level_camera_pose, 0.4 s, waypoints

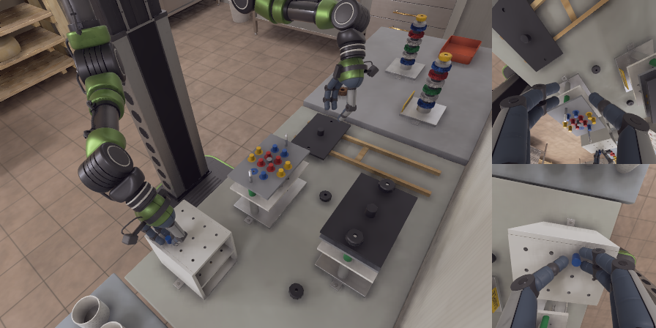R -239 631 365, 0 100 0, -92 0 40, 16, tips 0 -17 145, 12 16 147, -12 16 146. L 204 546 691, -20 98 -9, 25 -4 -97, 43, tips 0 31 145, 12 -29 147, -12 -29 146. Base. Camera 800, -6 73 68, 100 9 0
R440658341500600500408500540016t500500500i500500500m500500500 L551636423480598491525496403043t500500500i500500500m500500500 B500500500

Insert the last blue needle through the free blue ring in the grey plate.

R441657341500600500408500540005t500506500i500493500m500493500 Lm500501500
